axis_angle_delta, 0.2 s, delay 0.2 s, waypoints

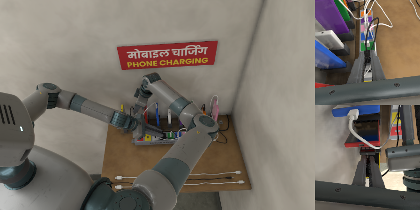R 646 73 1015, -5 42 -91, -99 -16 -2, 8. L 606 -80 925, 38 -64 -67, -89 -46 -6, 15. Base. Camera -13 -384 1962, 59 29 -76, 38 -92 -6

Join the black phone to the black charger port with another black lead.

right position: 0.1 0.1 -0.1; rotation: -0.87 -0.32 -0.37 0.4; gripper: 0.0
left position: 0.2 -0.1 -0.2; rotation: 0.80 0.43 0.41 0.3; gripper: 0.0
base: 0.0 0.0 0.0
